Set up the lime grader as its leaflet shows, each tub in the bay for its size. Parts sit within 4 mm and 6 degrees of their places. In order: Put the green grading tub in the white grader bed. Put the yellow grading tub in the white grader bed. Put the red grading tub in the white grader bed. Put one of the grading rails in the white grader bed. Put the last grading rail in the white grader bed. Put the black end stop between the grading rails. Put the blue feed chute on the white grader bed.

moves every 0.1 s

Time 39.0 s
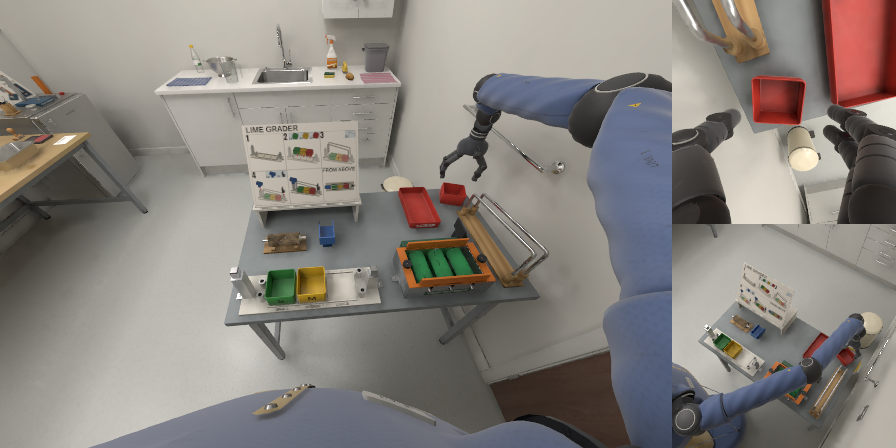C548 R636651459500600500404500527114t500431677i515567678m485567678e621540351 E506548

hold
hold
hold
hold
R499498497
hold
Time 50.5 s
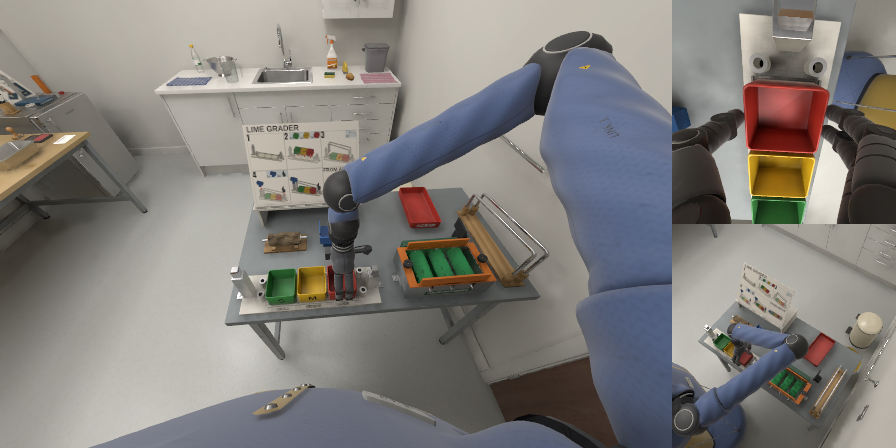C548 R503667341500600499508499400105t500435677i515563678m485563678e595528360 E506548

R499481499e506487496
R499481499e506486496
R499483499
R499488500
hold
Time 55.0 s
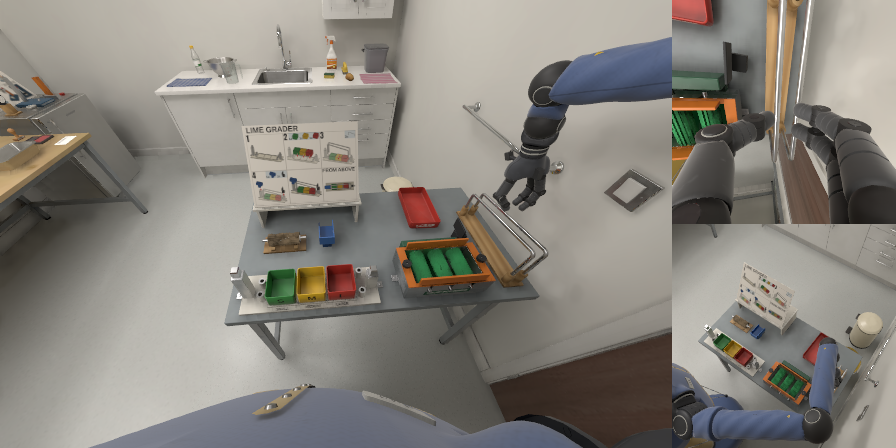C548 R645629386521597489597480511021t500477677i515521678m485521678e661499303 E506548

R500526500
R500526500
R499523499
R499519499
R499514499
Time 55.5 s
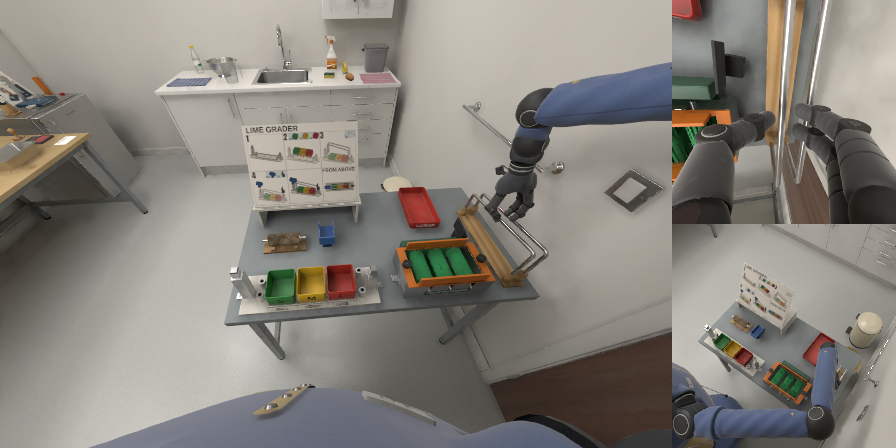C548 R645643386521597489597480511021t500477677i515521678m485521678e662506307 E506548

R499510499
R498505499
hold
hold
hold
hold
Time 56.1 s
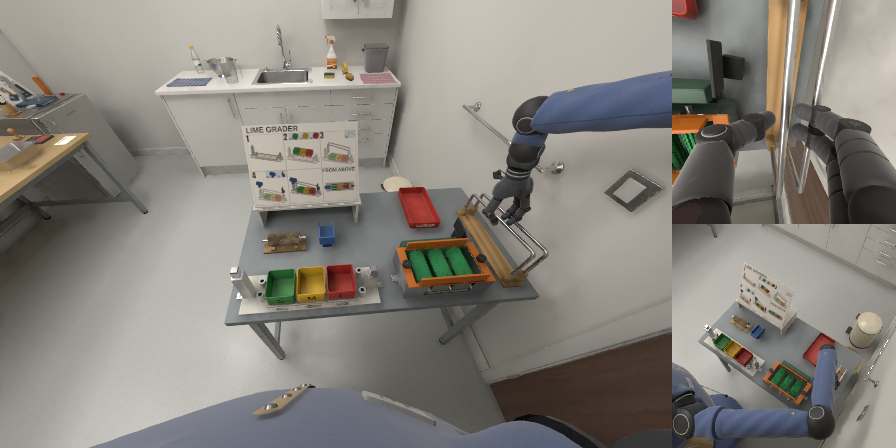C548 R645646386521597489597480511021t500477677i515521678m485521678e662508307 E506548

hold
R500498499t500505500i500496500m500495500
R500497499t500506500
Rt500506500i500495500m500494500
Rt500506500i500495500m500494500
Rt500506500i500495500m500494500
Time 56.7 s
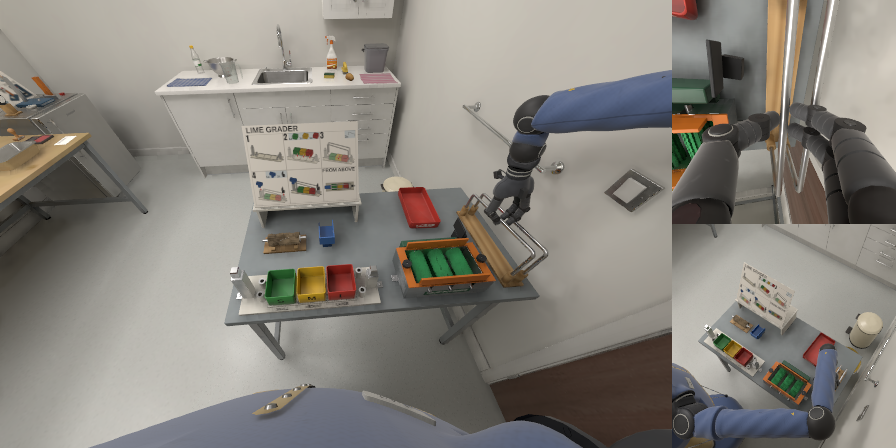C548 R646646386521597489597480511009t500484677i515516678m485515679e662508307 E506548

Rt500501499i500495500m500499499
Rt500505498i500497499m500495498
Rt500513494i500492496m500489495
Rt500521490i500487494m500484493
Rt500522489i500485493m500483493
Rm500483493
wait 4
R499497499
hold
hold
hold
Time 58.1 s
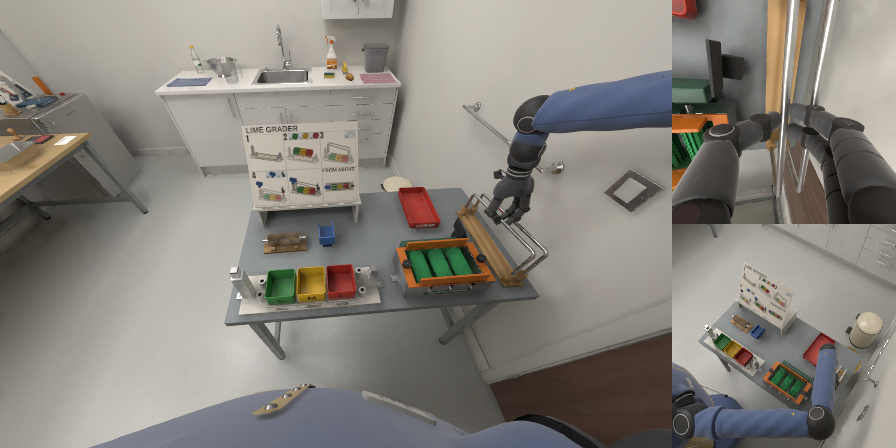C548 R646646386521597489597480511006t500486676i515514678m485514678e662508307 E506548

R498493499e496497503
R498487499e496494502
R498480499
R499475499
R499470499
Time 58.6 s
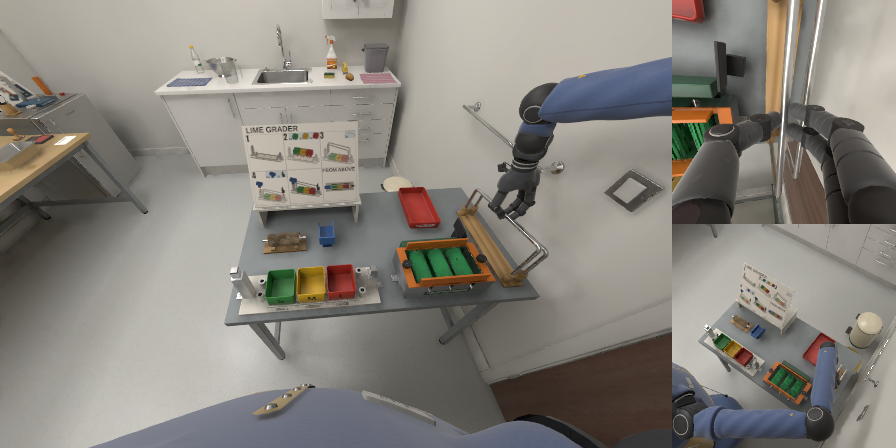C548 R646637386521597489597480511006t500486676i515514677m485514678e662503305 E506548

R498465498499501499500
R494460498
R489457496500503500500
R478457492501506501500e495482493
R467460488501509501500
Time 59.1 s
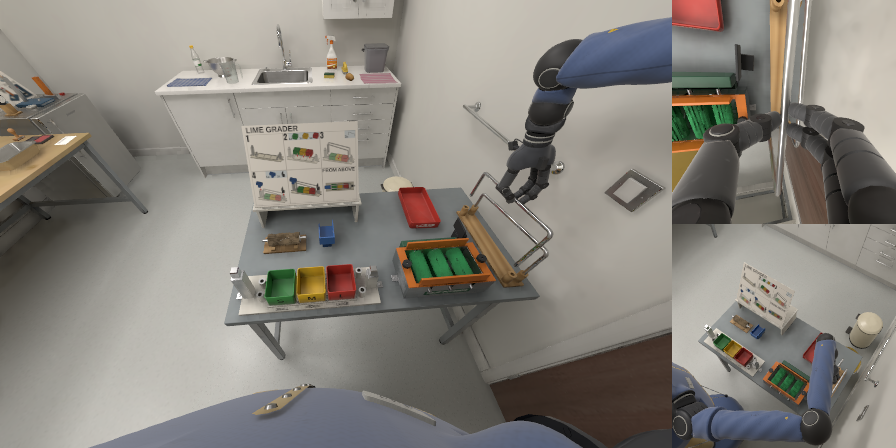C548 R639616384520597489598480505006t500486676i515514677m485514678e661494300 E506548

R458466486500511501500
R453473485500512501500e490487504
R450480485501513501500e483478505
R448484484501514501500e482479505
R447487482500515502500e487489506
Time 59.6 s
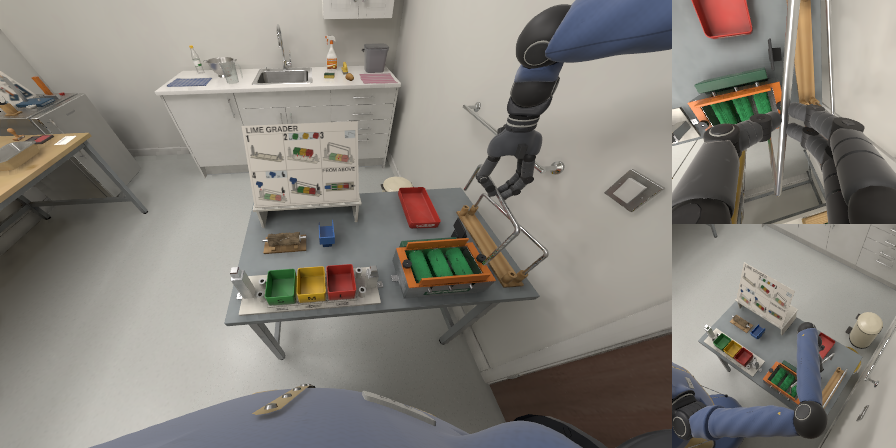C548 R614605376516598487596481481006t500486676i515514677m485514678e654483300 E506548

R447490482500514502500e491496508
R448492483500514502500e492498510
R447493483500515502500e491499511
R446493483500515502500e490500512
R445494482500514502500e484491510
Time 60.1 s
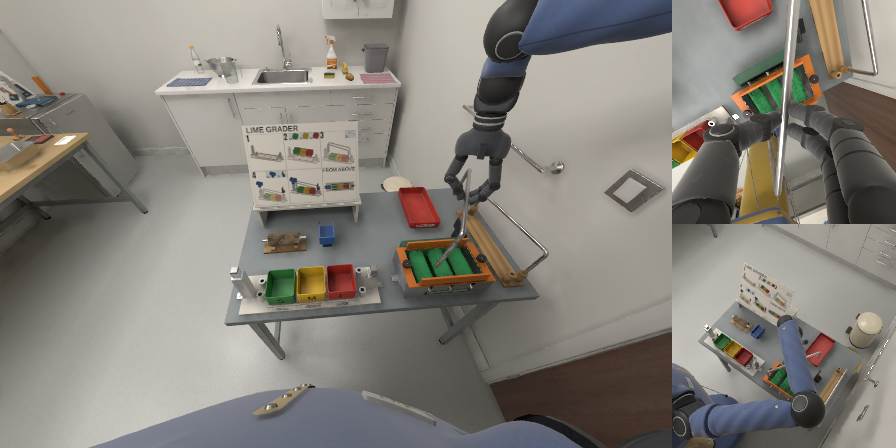C548 R586601367511598485588484456006t500486676i515514677m485514678e648480305 E506548

R446494482500514502500e479484509
R446494482500515501500e482490511
R446494482500515502500e486498513
R447494483499515502500e487502514
R447494483499514502500e486503516
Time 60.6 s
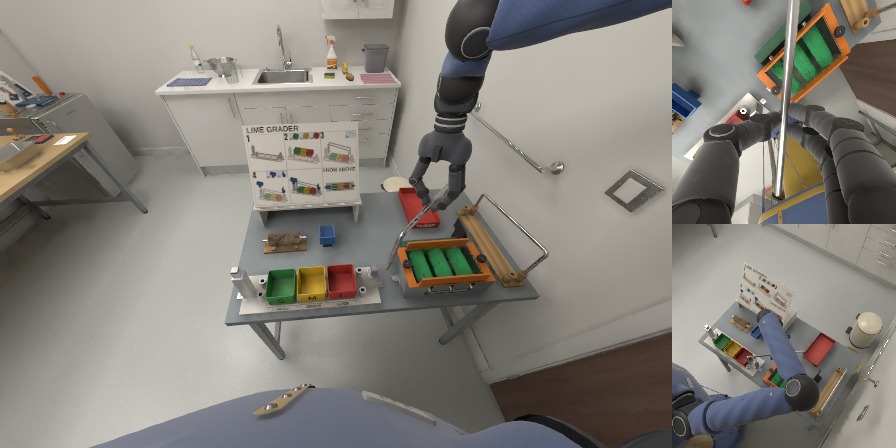C548 R558598358505598483574484434006t500486676i515514678m485514678e637473311 E506548

R447494483499514502500e485503517
R446494482499515502500e484503517
R446494482499515502500e482504517
R446494482498514501500
R446494482498514501500
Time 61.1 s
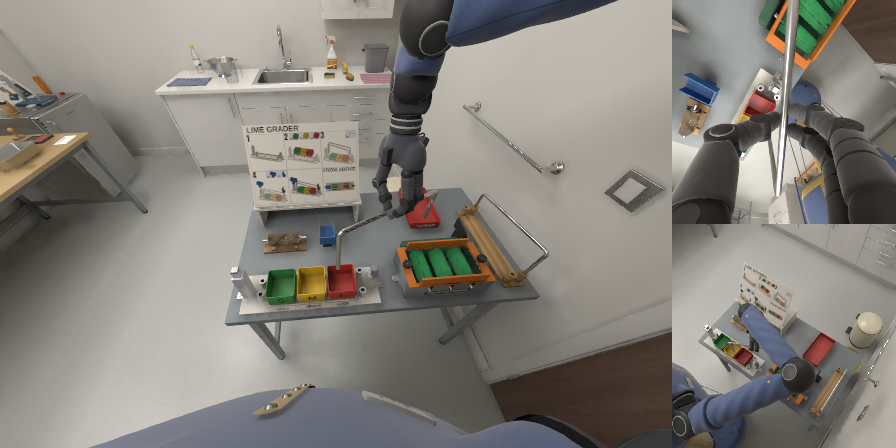C548 R530595349500598480554483418006t500486676i515514677m485514678e626473320 E506548

R446495483498515502500
R446497483498515502500e482516524
R446500483498515501500
R446504482498514501500
R447509482498514501500
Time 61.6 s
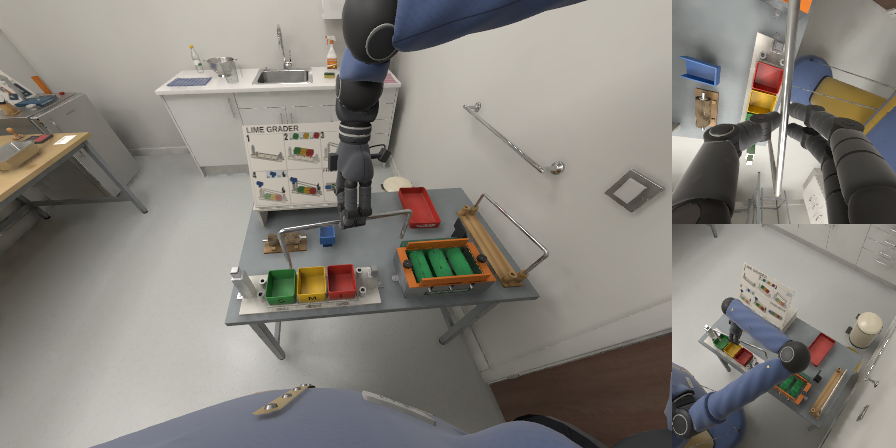C548 R505596341495598479533481407006t500486676i515514677m485514678e612478333 E506548

R449515483498514501500e472519526
R452524485498513501500e471524528
R457531486498511501500e472529528
R465538489498509501500e476533527
R474541491499507501500e480534524
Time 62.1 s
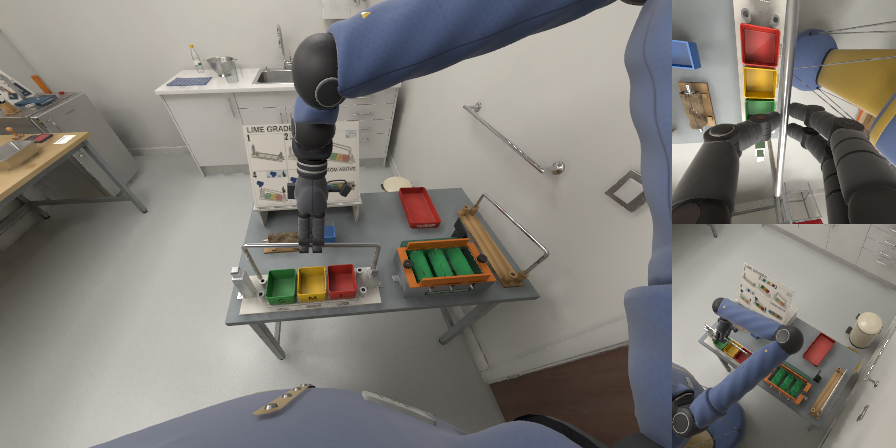C548 R481612334491597477511478403006t500486676i515514678m485514678e595490348 E506548

R482540494499505501500e488532520
R488537496500503502500e491529515
R493532497500502501500
R496525498
R498519499
